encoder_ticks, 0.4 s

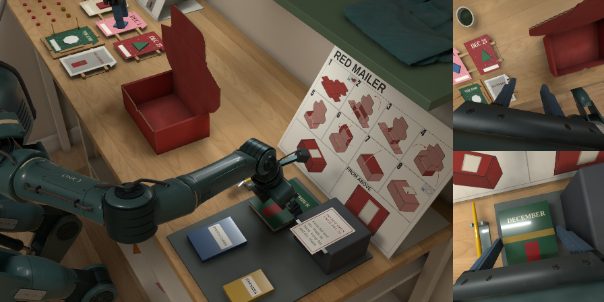R joints 109 64 -121 81 -85 54 -166, 572 -451 32, 41 1 -91, 2 -100 0, 110. L joints 121 38 -98 89 -69 98 -162, 483 187 228, 8 -1 -100, -55 -84 -4, 50. Torso joints 266. Base. Camera 16 -1075 965, 39 61 -68, 84 -54 0
3287,2778,674,2964,1077,2668,163,110,3420,2486,933,3066,1258,3166,202,50,266,0,0,2048

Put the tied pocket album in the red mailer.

3269,2776,672,2961,1071,2649,166,107,3419,2485,933,3065,1257,3166,202,50,266,0,0,2048
